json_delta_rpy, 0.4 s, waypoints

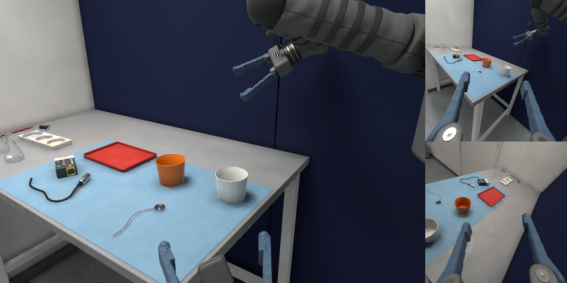R 471 -522 278, 85 -3 -52, 25 -86 45, 124. L 455 137 167, 27 -96 -7, -96 -27 2, 124. Camera 399 485 464, 15 -92 -36, -99 -16 -1

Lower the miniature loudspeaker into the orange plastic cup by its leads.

{"right": {"position": {"x": 94.7, "y": 61.2, "z": -26.1}, "rotation": {"roll": -11.9, "pitch": 6.6, "yaw": 23.8}}, "left": {"position": {"x": 0.1, "y": 0.2, "z": 0.0}}}
